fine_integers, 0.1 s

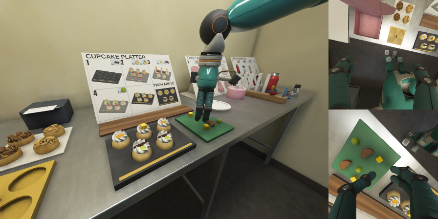R 354 -361 72, 0 1 -100, -57 82 0, 31, tips 0 -25 146, 12 24 146, -12 24 147. L 382 215 412, -1 -1 -100, 0 -100 1, 126, tips 0 75 145, 12 -74 147, -12 -74 147. Base. Head -39 24. Camera 179 -59 235, 71 -58 -41, -63 -77 0
35413,-36147,7245,-9397,29917,106,3118,0,-2473,14565,1152,2352,14644,-1151,2358,14650,38215,21528,41192,31354,-2,-95,12610,0,7514,14544,1152,-7406,14654,-1152,-7406,14654,0,0,0,-6869,4198

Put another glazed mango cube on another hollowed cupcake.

34386,-37801,6070,-11142,29354,83,3134,0,-2421,14493,1152,2389,14638,-1151,2394,14644,38239,21540,41190,31361,-2,-93,12610,0,7514,14544,1152,-7406,14654,-1152,-7406,14654,-13,-7,1,-6861,4194
